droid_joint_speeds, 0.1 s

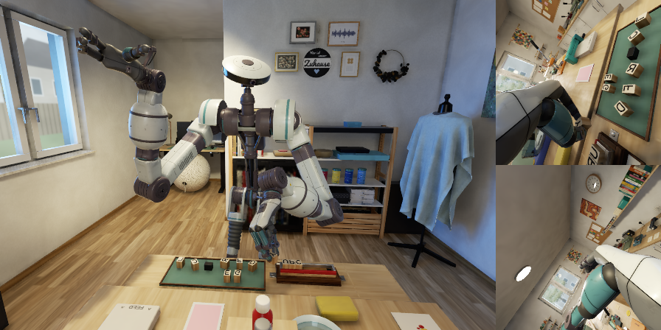R joints 65 16 -1 127 13 -75 101, 705 -222 710, 75 64 16, 63 -77 12, 119, tips 21 -14 152, 30 130 154, 6 130 155. L joints 28 27 -23 127 6 -89 -2, 614 201 87, 23 39 -89, -90 43 -5, 5, tips 22 -40 153, 24 -75 155, 9 -55 79. Torso joints 537. Base. Camera 1339 273 546, -95 -20 -22, -21 98 1

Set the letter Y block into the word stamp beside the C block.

[0.00, -0.01, -0.01, -0.01, -0.01, 0.01, 0.00, 0.00, 0.000, 0.000, 0.000, 0.000, 0.000, 0.000, 0.000, 0.000, 0.000, -0.57, 0.15, 1.15, -0.05, 1.78, 0.55, -1.97, 1.00, 0.000, 0.000, 0.000, 0.000, 0.000, 0.000, 0.000, 0.000, 0.000, 0.001, 0.000, 0.000, 0.00]
